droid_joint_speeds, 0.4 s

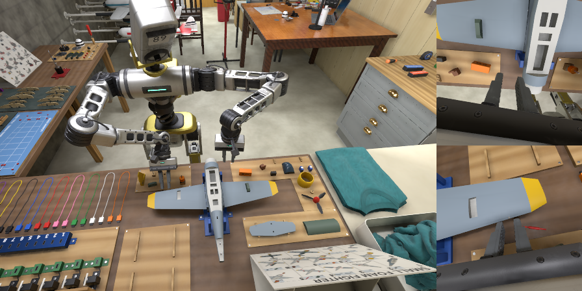R joints 94 3 -125 119 41 -83 132, 383 -6 65, 64 -2 -76, -2 -100 0, 18. L joints 104 69 -104 123 94 -87 44, 359 271 178, 0 0 -100, -18 -98 0, 24. Torso joints 476. Base. Camera 913 159 851, -68 8 -72, 12 99 0

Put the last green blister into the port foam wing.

[0.01, -0.02, 0.09, 0.17, 0.07, -0.18, 0.12, 0.81, 0.00, 0.00, 0.00, 0.00, 0.00, 0.00, 0.00, 0.79, 0.000, 0.000, 0.000, 0.000]
